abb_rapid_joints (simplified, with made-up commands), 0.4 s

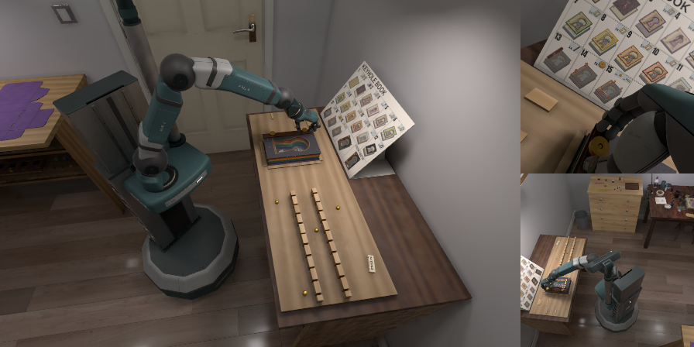R joints -58 24 98 19 19, 368 539 86, -13 16 -98, 73 68 1, 33, tips 15 22 125, 24 70 125, 7 69 124. Torso joints 486. Base. Camera 755 -225 811, -41 48 -77, 78 63 -2
MoveAbsJ [-57.9,24.3,97.8,18.7,19.0], v10, fine, tool0;
g_MoveTo 32.7;
Set_thumb [15.3,21.8,124.6];
Set_index [23.9,69.8,124.9];
Set_middle [6.6,69.3,124.1];
Set_torso [485.7];
Set_base [0.0,0.0,0.0];

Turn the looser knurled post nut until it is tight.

MoveAbsJ [-58.3,25.0,96.4,20.5,12.8], v20, fine, tool0;
g_MoveTo 35.0;
Set_thumb [15.3,22.3,124.7];
Set_index [23.9,70.3,124.9];
Set_middle [5.6,75.3,126.1];
